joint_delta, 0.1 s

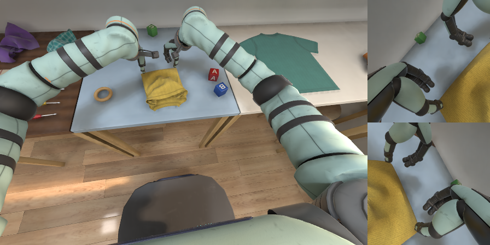R joints 80 32 -42 76 77 -82 39, 678 -42 54, 0 1 -100, 83 56 0, 26, tips 13 20 104, 18 58 105, 3 59 105. L joints 86 41 -59 88 73 -96 95, 661 81 55, 0 0 -100, -100 -4 0, 26, tips 13 -20 105, 18 -59 105, 4 -58 105. Torso joints 122. Base. Head -9 49. Camera 220 -12 439, 40 -10 -91, -14 -99 4

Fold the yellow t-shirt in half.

R498495499492494507494500i500500500m500501500 L497497499498494504500499t500501500m500501500
